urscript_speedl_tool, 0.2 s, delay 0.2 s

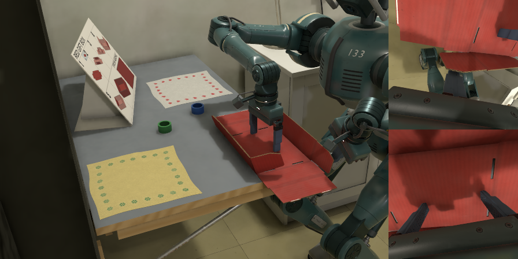R 165 693 1161, -1 100 0, -45 0 89, 110. L 330 676 1011, -17 86 48, -28 -50 82, 0. Base. Camera 1488, -3 49 87, 100 7 0

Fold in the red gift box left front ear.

speedl(in_tool([0.000, 0.000, 0.000, 0.00, 0.00, 0.00]), a=5) # right
rq_move(0) # right
speedl(in_tool([0.028, 0.004, 0.011, 0.00, 0.00, 0.00]), a=5) # left
rq_move(252) # left
set_base([0.000, 0.000, 0.00])
